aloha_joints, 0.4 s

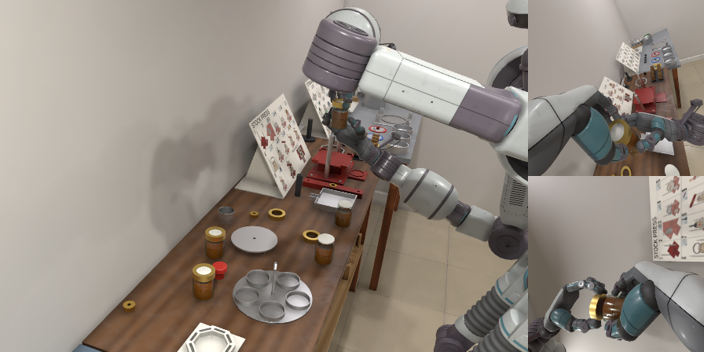R joints 4 2 11 123 127 -31 13, 546 -207 357, 24 67 70, 94 -35 1, 53, tips 21 22 153, 34 95 155, 10 96 154. L joints 123 21 -95 113 81 -55 41, 554 -200 416, 0 0 -100, -54 84 0, 49, tips 23 -21 153, 34 -92 155, 8 -90 154. Torso joints 523. Base. Camera 307 1305 862, 27 -86 -43, -94 -33 7
[2.152, 0.369, -1.651, 1.973, 1.419, -0.966, 0.723, 0.41, 0.023, -0.021, 0.153, 0.034, -0.092, 0.155, 0.008, -0.090, 0.154, 0.070, 0.035, 0.189, 2.148, 2.219, -0.541, 0.229, 0.45, 0.021, 0.022, 0.153, 0.034, 0.095, 0.155, 0.010, 0.096, 0.154, 0.523, 0.000, 0.000, 0.000]

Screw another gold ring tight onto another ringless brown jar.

[2.106, 0.380, -1.614, 1.928, 1.550, -0.933, 0.427, 0.29, 0.025, -0.057, 0.144, 0.032, -0.074, 0.151, 0.008, -0.075, 0.149, 0.071, 0.035, 0.188, 2.147, 2.218, -0.541, 0.228, 0.29, 0.023, 0.045, 0.148, 0.032, 0.082, 0.152, 0.009, 0.084, 0.151, 0.523, 0.000, 0.000, 0.000]
